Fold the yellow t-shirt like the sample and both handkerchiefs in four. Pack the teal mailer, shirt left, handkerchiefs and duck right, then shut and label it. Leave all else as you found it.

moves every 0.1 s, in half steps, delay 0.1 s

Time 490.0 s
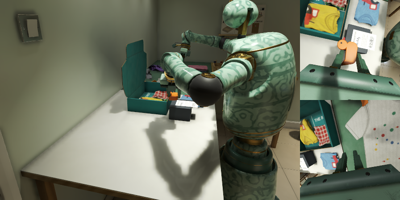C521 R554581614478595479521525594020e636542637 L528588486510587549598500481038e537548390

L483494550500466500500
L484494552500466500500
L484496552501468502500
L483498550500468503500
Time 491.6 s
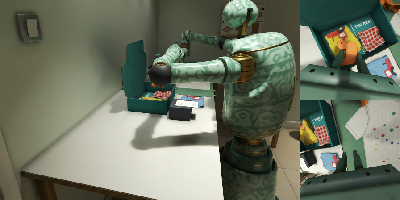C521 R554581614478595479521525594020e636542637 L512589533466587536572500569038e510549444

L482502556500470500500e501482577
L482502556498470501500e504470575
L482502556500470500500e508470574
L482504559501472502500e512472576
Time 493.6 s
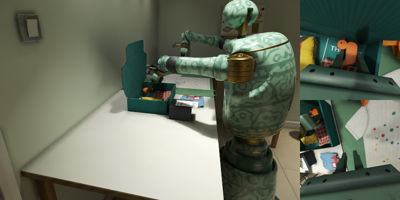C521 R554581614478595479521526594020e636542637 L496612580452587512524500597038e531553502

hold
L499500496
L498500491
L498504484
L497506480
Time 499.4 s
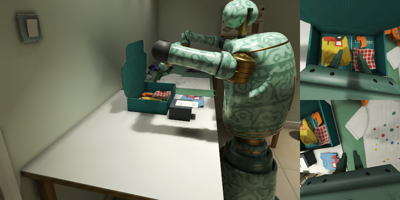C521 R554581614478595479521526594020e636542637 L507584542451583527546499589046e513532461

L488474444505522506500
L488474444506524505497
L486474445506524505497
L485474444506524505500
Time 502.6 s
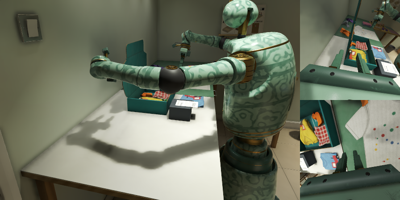C521 R554581614478595479521525594020e636542637 L463564496522537590597500477040e517548416

L496498505
hold
L502498499500500500500
L502498499
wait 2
R502494499501500502500 L501500502
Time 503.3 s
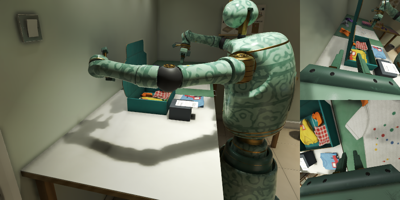C521 R554581614478595479521525594020e636542637 L462564496522537590597500476040e517548418

R499490498
R498482497505500504500 L502502506
R496476495508502504497 L504502509
R495466494510502507500 L505504514
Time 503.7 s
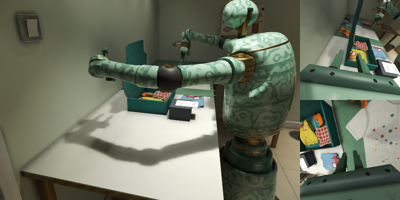C521 R553577613475595484521522595017e636541637 L463565498522537590597500476040e516548418

R494458492513502508500 L506504515
R490452490514502509500 L508506517
R487450490516502511497 L508508517500500500497
R486450488516502511500 L505508516
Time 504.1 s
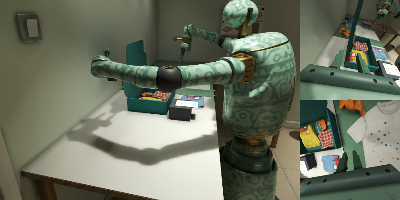C521 R551567611468595494521513597014e634537636 L464566501522537590597500476037e516549419

R484450485517502510500 L505506516
R482450486517504510500 L505504516
R481452484516504511500 L505504514500500500497
R481454484513502510500 L504504512
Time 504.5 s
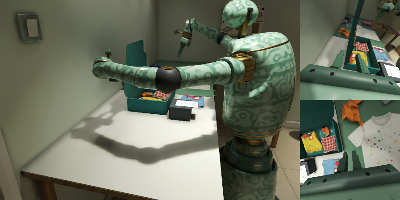C521 R547558609462592505523504597014e630532635 L465568504522537590597500476034e516550420

R480454483513502510497 L504504512500500500497
R478452481508500511500 L504504512
R476452478505500514500 L504504512
R473452478502500513500 L504502512
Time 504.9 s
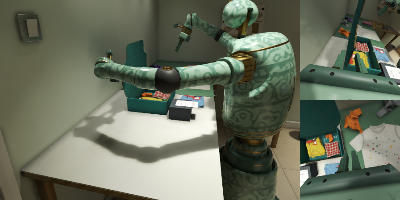C521 R542548605455588511523500597011e625527633 L465569507522537590597500476031e515550421

R471450474502500513500 L504502509501498502495
R470452473504500512500 L503502508
R467452470505500514503 L504502505500500500496
R466452471504500515500 L502500503
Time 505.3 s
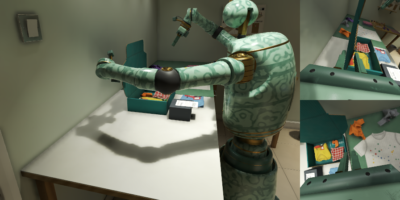C521 R535537598446583513524500597014e619522630 L466569509522537590597500476022e515551421

R463454470502500513495 L501500502500500500493
R460456470502500513500
R457460470502500513500 L502498499500500500495
R457464470504500515500
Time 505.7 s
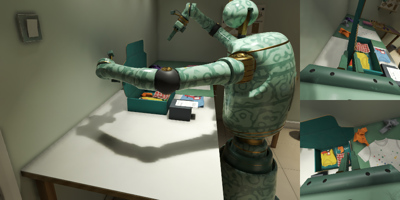C521 R527529593440578515524500597009e611517626 L466570509522537590597500477009e515551421

R456466471504500515500
R453470470505500514500
R451474472504500512500 L500498500500500500491
R447478473502500509500
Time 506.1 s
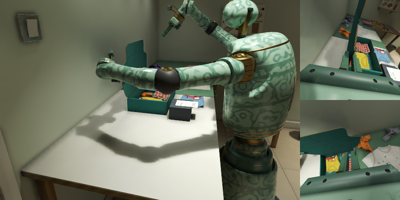C521 R517523587433572517524500597009e603514620 L466569509522537590597500477002e515551421

R441480475
R432484473
R425486474501498502500
R423488478
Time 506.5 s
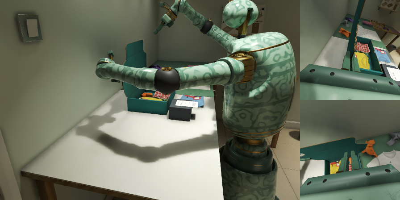C521 R500519581432572516523500597009e592513611 L466569509522537590597500477002e515551421

R424490485
R428498491501500504500
R433510498
R438522501
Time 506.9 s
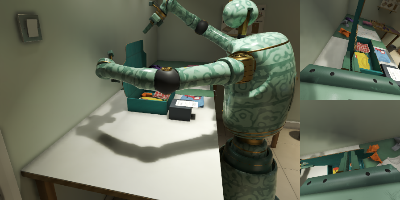C521 R485520579432571516523500597009e581514600 L466569509522537590597500477002e515551421

R447532503
R456534505
R466530505
R479520506
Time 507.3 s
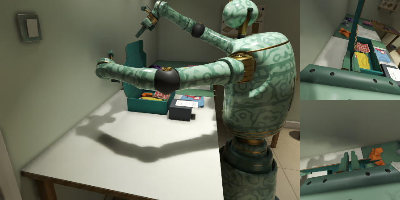C521 R477527580431571516523500597009e576518595 L466569509522537590597500477002e515551421

R490512503
R496504501
hold
hold
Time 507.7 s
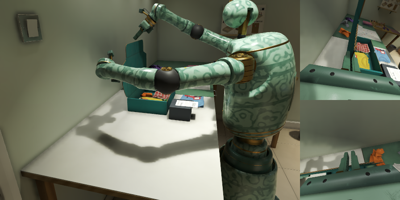C521 R475529580431571516523500597009e575519594 L466569509522537590597500477002e515551421

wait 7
R500502500
R498504501
R498508501
R498508501
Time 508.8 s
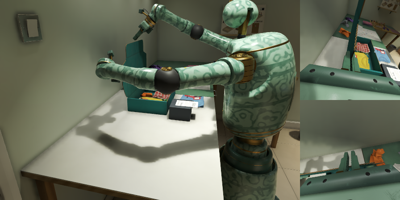C521 R475530580431571516523500597009e575520594 L466569509522537590597500477002e515551421

R500510500
R504510499
R509508498
R512506499
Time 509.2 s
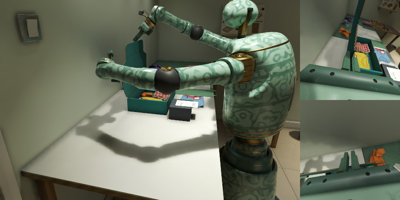C521 R475532580431571516523500597009e575521596 L466569509522537590597500477002e515551421

R512506496
R512504496
R512504499
R512504499
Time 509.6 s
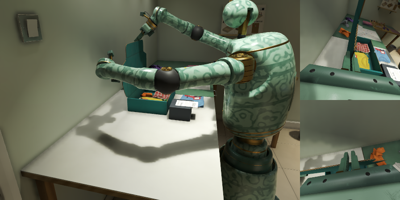C521 R477533580431570517524500597009e576522598 L466569509522537590597500476002e515551421

R512506496
R512506496
R510508497
R510508497
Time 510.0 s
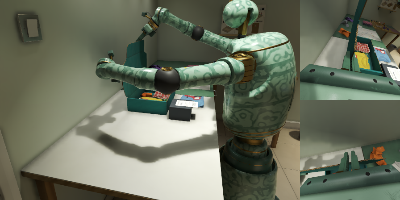C521 R479533579431570517524500597009e577522600 L466569509522537590597501476002e515551421

R510510497
R512510496500500497500
R513510498
R512510496
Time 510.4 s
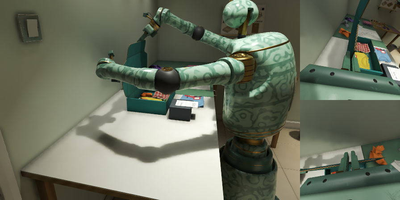C521 R482534579431571517524500597009e579522602 L466569509522537590597502476002e515551421

R510510497
R498500501500500500500 L500500500500500500500
R494498502
hold
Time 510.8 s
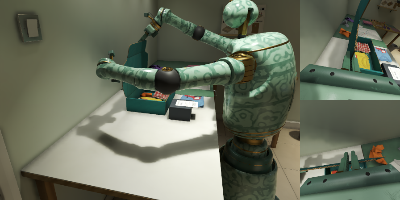C521 R482534579431571517524500597009e579522602 L466569509521537590597503476002e515551421

hold
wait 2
L502500499500494500500
L504500499500490503500
L506502498500484503500
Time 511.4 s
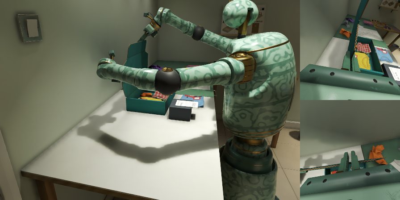C521 R482534579431571517524500597009e579522602 L466569509518537591598505479002e516552418

L506500498500482500500
L509502498499478498500
L509502498500474497500
L512502499500470497500
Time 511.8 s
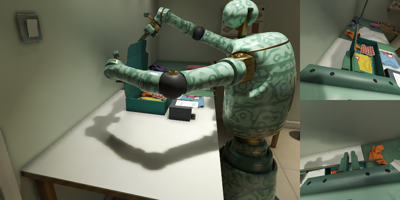C521 R482534579431571517524500597009e579522602 L468570509500536593600506498002e521552410

L512502499500470497500
L512502499500472497500
L510502500499472496500
L511504502499472496500
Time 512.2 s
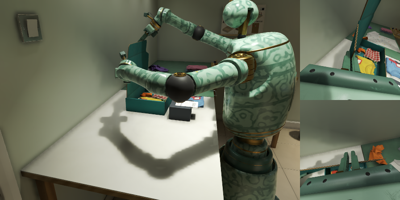C521 R482534579431571517524500597009e579522602 L469570509483534592598506517002e525551403

L511504502499474496500
L508502501499484496500
hold
hold
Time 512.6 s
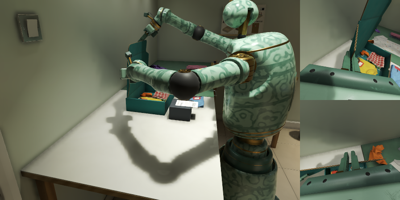C521 R482534579431571517524500597009e579522602 L471569509471534590596505529002e527548400

hold
hold
Le500486500
Le496472505
Le496466505
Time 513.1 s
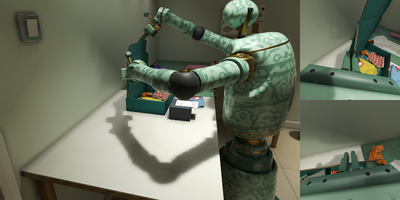C521 R482534579431571517524500597009e579522602 L471569509471533590596505529002e527546400

Le496460508
Le498462507
Le499464506
Le497466510
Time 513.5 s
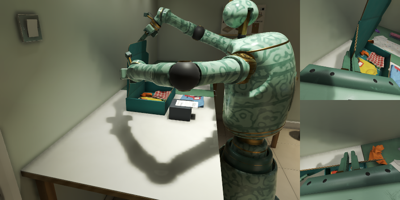C521 R482534579431571517524500597009e579522602 L471569509471533590596505528002e527539401

L500504500e497468510
Le497468510
Le496468511
Re500500500 Le498468511
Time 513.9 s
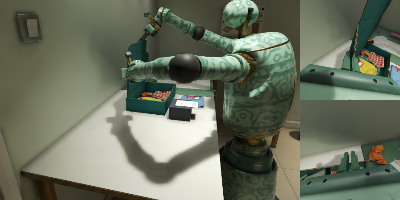C521 R482534579431571517524500597009e579522602 L471569509472533590596505528002e527534402

Re500498500 Le497470512
Le500470513
Le498472514
Le498470517
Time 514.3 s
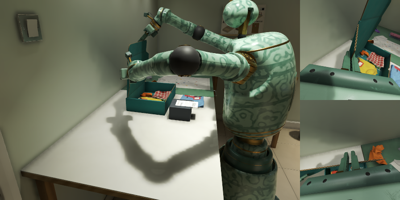C521 R482534579431571517524500597009e579522602 L471569509472533590596505528002e527529404

Le498470517
L502506503498492497500
L506508505498480497500
L509508506498470497500
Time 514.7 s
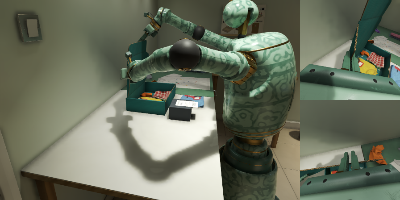C521 R482534579431571517524500597009e579522602 L471569509468533589595506532002e527528404

L510510507498468494500e499528488
L510510507498468494500
L510510507499468496500
L510510510499468496500
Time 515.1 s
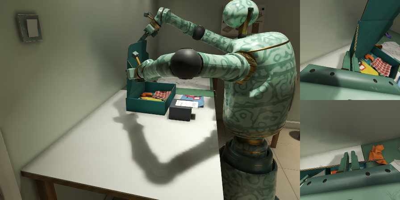C521 R482534578431571517524500597009e579522602 L473569510447533578584505554002e527535402

L508510511501468494500
L507508510501470494500
L506508511501470494500
L506508511501468494500
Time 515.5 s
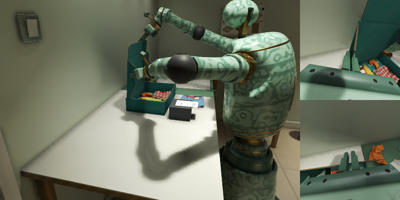C521 R482534578431571517524500597009e579522602 L475569512430532564569503573002e523537407

L505510514501468494500
L504508512502468496500
L504508512502468496500
L501508512502476496500
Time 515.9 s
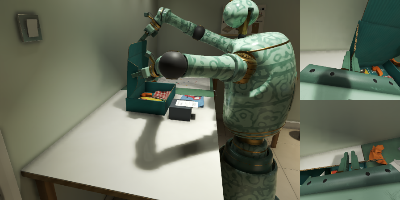C521 R482534578431571517524500597009e579522602 L477570513417531546549502587002e517536420

hold
L498508504
hold
hold
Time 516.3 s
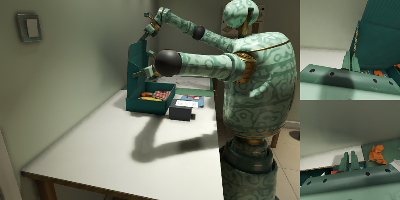C521 R482534578431571517524500597009e579522602 L477570514414531540542501591002e516536422

L499506508501488494500
L497504512502478493500
L496504515504472495500
L499504516503470498500
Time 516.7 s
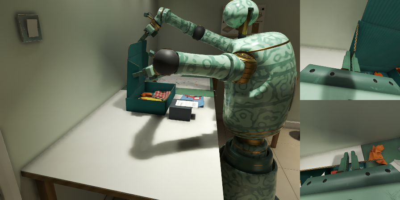C521 R482534579431571517524500597009e579522602 L477569516409532528529500596002e513536431

L499504516503468498500
L499504516503468498500
L498504514503468498500e495496574
L498504514503468498500e499494571
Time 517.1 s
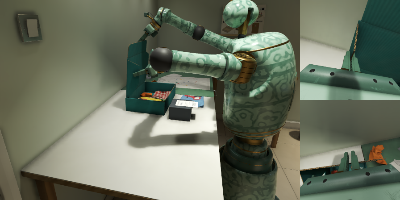C521 R482534579431571517524500597009e579522602 L477570518406532508508499600002e511536447

L498504514503468498500
L498504514503468498500
L498504514503470498500
L498504514503474498500e515476559
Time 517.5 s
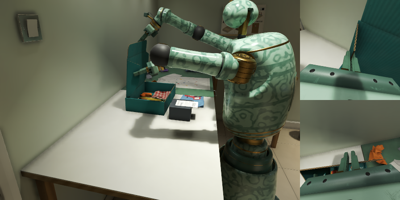C521 R482534579431571517524500597009e579522602 L477569520406532486484497599002e512533461

L497504512503476498500e519466556
L498504511503478498500e523462553
L499504508503482498500e518474541
L499504506502488499500
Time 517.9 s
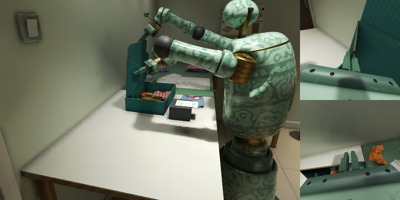C521 R482534578431571517524500597009e579522602 L477569522411533469465496594002e517526472

Le507492512
hold
hold
hold
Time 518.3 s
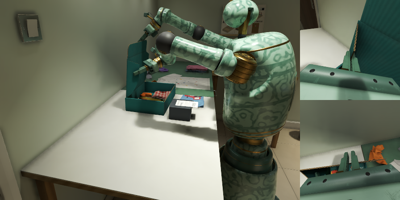C521 R482534578431571517524500597009e579522602 L477569522412533467464495593002e518524474

L501504502500506497514
L503504498499512498522
L504502495499518498500
L504498495500522500513
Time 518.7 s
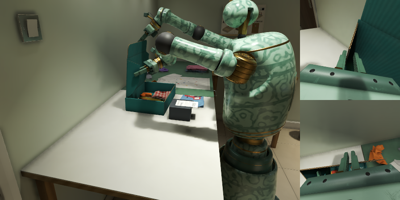C521 R482534579431571517524500597009e579522602 L477570522410533472469497595025e516525469

L502498493498524501500
L502498493498524501512
L501500494500522500500
L501500494500518500500
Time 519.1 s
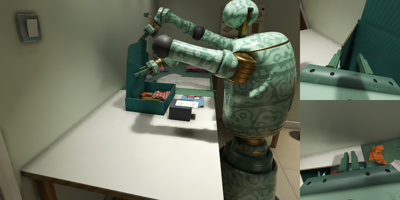C521 R482534579431571517524500597009e579522602 L477570520406533487485498599050e513528459

L502500496500512500500
hold
hold
hold
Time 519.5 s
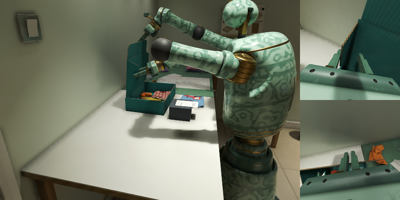C521 R482534579431571517524500597009e579522602 L477570520406533494493498600050e513529456

hold
hold
L498500501
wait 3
L502498496498510501504
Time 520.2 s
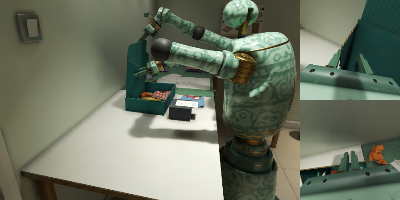C521 R482534579431571517524500597009e579522602 L477570520406533494492498600050e513529456

L504498489498522504508
L506498485498530504500
L506496485498534501504
L508496487497534500500
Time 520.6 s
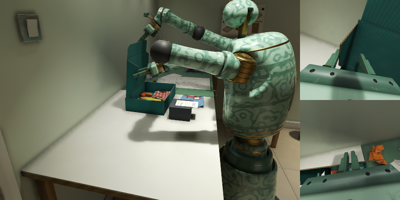C521 R482534579431571517524500597009e579522602 L478570518405531509509499600062e512531444

L508496487498532501500
L506498491500520500500
hold
L501498502
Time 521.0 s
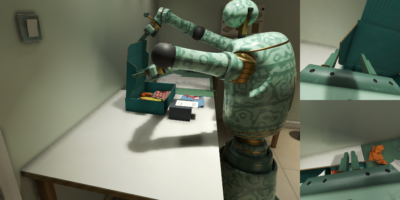C521 R482534579431571517524500597009e579522602 L479569515408531525527500596062e513531434

hold
hold
hold
L500502500500502503494
L499506498500508503500
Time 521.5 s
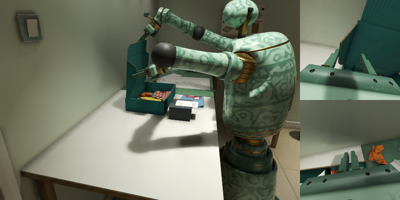C521 R482534579431571517524500597009e579522602 L479569516408531525527500596062e513532434

L500508497501512504500
L504506499
L509502506500504500500
L510500510500504500500
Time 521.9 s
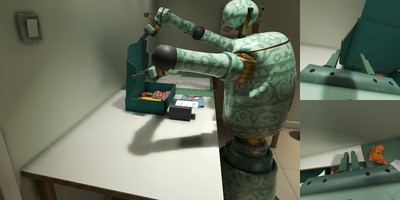C521 R482534579431571517524500597009e579522602 L479571515409529531532501595056e513533432

L510500510
L509500508500502500500
L507500510500502500500
L507500510500504500500
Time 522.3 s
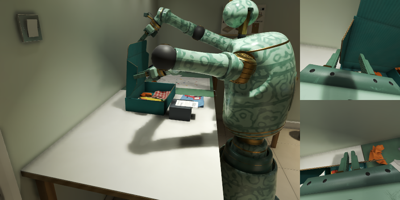C521 R482534579431571517524500597009e579522602 L481571518410529533534501594056e513533433

L508500511
L508500511500502500500
L506500511500502500500
L506498511
